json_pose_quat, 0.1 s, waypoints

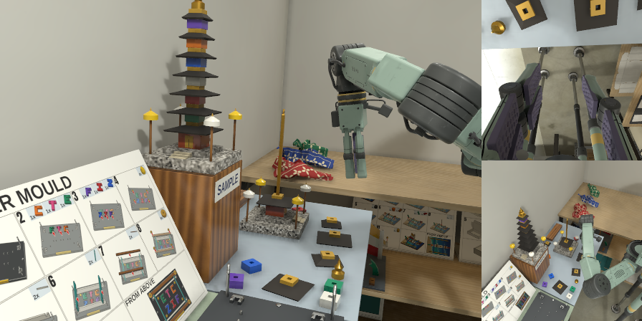R 497 38 211, -18 -2 -98, 10 -100 0, 44. Base. Camera 300 1048 427, 43 -88 -21, -89 -45 5
{"arm": {"position": [0.497, 0.038, 0.211], "rotation": [0.004, 0.995, 0.049, -0.090], "gripper": 0.044}, "base": [0.000, 0.000, 0.000]}

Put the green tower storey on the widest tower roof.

{"arm": {"position": [0.474, 0.114, 0.181], "rotation": [0.007, 0.975, 0.034, -0.218]}}
